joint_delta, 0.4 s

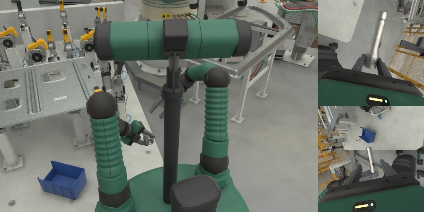R joints 26 22 15 102 40 73 -29, 476 -112 585, 0 70 -71, 0 -71 -70, 65. L joints -6 11 5 135 74 42 -44, 388 -38 510, 13 -70 -71, 7 -70 71, 41. Torso joints 734. Base. Camera -554 271 1442, 75 -29 -59, -36 -93 0

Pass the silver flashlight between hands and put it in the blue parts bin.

R503500499500500503497500 L497497502501503496500490 B504563472
